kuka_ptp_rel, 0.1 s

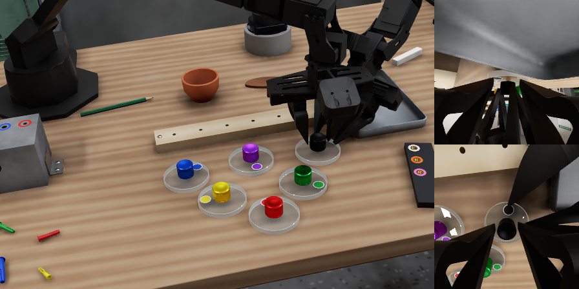R joints 53 49 50 0 81 55, 400 -23 751, 0 0 -100, 5 100 0, 32. L joints 56 29 108 -1 -12 1, 381 0 742, 46 -68 -58, 83 56 0, 36. Camera 1090 -263 1258, -81 10 -57, 18 98 -9

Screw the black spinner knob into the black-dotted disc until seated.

R: PTP_REL {A1 0.00, A2 0.00, A3 0.00, A4 0.00, A5 -0.02, A6 -11.94}
R: GRIP(32.0)
L: GRIP(36.4)
